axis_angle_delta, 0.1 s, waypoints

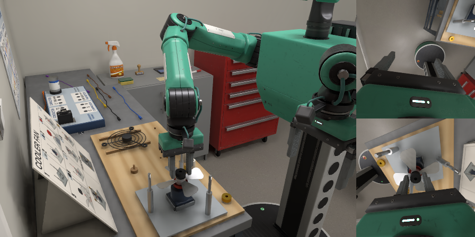R 609 91 128, 0 0 -100, 99 -12 0, 37. L 436 356 264, 0 0 -100, 0 -100 0, 110. Base. Camera 904 649 605, -41 -80 -44, -89 45 1

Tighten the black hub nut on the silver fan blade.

right position: 0.0 0.0 0.0; rotation: 0.00 0.01 1.00 9.1
left position: 0.0 0.0 0.0; rotation: 0.73 -0.68 -0.02 0.1
base: 0.0 0.0 0.0
